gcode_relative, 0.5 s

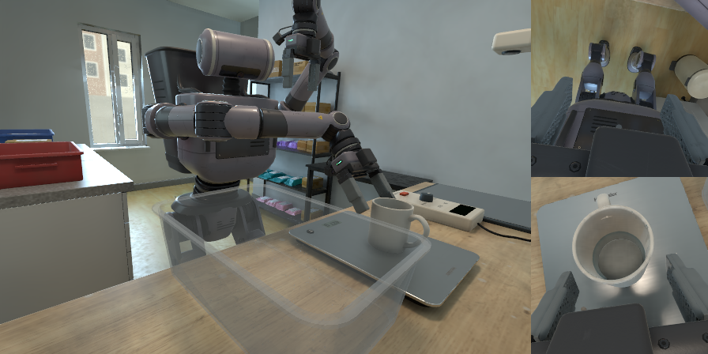R 621 12 110, 66 -6 -75, -9 -100 0, 94. L 338 50 372, 0 0 -100, 0 -100 0, 94. Camera 889 -540 292, -74 63 -23, 64 76 4

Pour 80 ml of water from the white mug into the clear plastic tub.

T1 G91 G1 X-40.6 Y-25.3 Z76.9 A0.9 B11.6 C0.2 S93.9
